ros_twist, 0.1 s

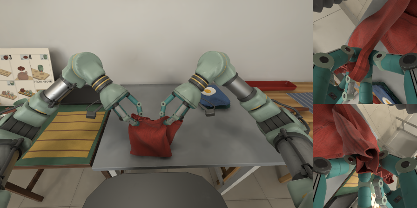R 397 -43 150, -36 63 -69, -19 67 71, 2, tips 0 -10 143, 8 3 143, -7 4 143. L 398 56 149, -36 -63 -69, 20 67 -71, 2, tips 0 10 143, 10 -3 143, -7 -2 142. Base. Camera 110 -2 486, 74 -2 -67, -3 -100 0

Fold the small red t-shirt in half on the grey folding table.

right_twist: {linear: {x: 0.062, y: 0.001, z: -0.050}, angular: {x: 0.03, y: 0.28, z: 0.00}}
right_gripper: {position: 0.019}
right_thumb: {thumb_x: 0.000, thumb_y: 0.000, thumb_z: 0.000}
right_index: {index_x: 0.000, index_y: 0.000, index_z: 0.000}
right_middle: {middle_x: 0.000, middle_y: 0.000, middle_z: 0.000}
left_twist: {linear: {x: 0.061, y: 0.003, z: -0.040}, angular: {x: 0.00, y: 0.28, z: 0.00}}
left_gripper: {position: 0.018}
left_thumb: {thumb_x: 0.000, thumb_y: 0.000, thumb_z: 0.000}
left_index: {index_x: 0.000, index_y: 0.000, index_z: 0.000}
left_middle: {middle_x: 0.000, middle_y: 0.000, middle_z: 0.000}
cmd_vel: {linear: {x: 0.000, y: 0.000}, angular: {z: 0.00}}
